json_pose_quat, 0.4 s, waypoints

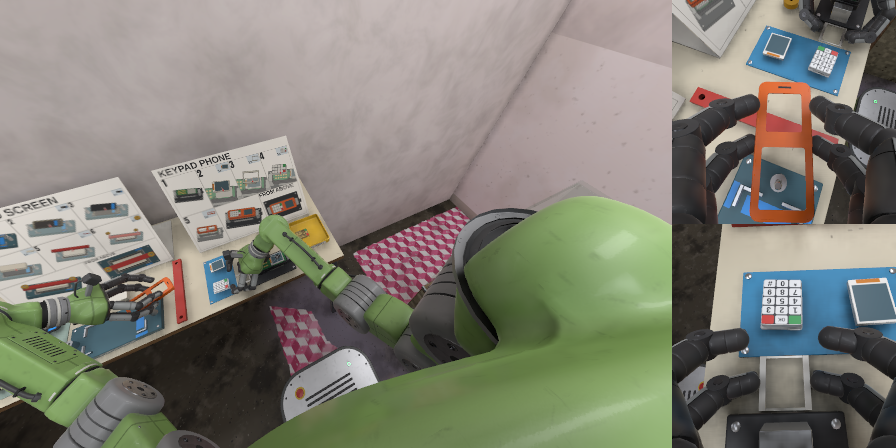R 495 137 17, 1 69 -72, 100 -2 0, 47, tips 18 -31 131, 18 32 131, -18 27 129, -18 -27 129. L 509 330 110, 24 -65 -72, -94 -34 0, 37, tips 18 27 147, 18 -27 147, -18 -29 147, -18 29 147. Base. Camera 99 -31 716, 52 -26 -81, -45 -89 0
{"right": {"position": [0.495, 0.137, 0.017], "rotation": [0.262, -0.661, -0.651, -0.265], "gripper": 0.047, "thumb": [0.018, -0.031, 0.131], "index": [0.018, 0.032, 0.131], "middle": [-0.018, 0.027, 0.129], "ring": [-0.018, -0.027, 0.129]}, "left": {"position": [0.509, 0.330, 0.110], "rotation": [0.215, 0.758, -0.534, 0.307], "gripper": 0.037, "thumb": [0.018, 0.027, 0.147], "index": [0.018, -0.027, 0.147], "middle": [-0.018, -0.029, 0.147], "ring": [-0.018, 0.029, 0.147]}, "base": [0.000, 0.000, 0.000]}

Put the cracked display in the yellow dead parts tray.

{"right": {"position": [0.494, 0.137, 0.024], "index": [0.018, 0.032, 0.130], "middle": [-0.018, 0.031, 0.131], "ring": [-0.018, -0.031, 0.131]}, "left": {"gripper": 0.038, "middle": [-0.018, 0.009, 0.131], "ring": [-0.018, -0.009, 0.131]}}
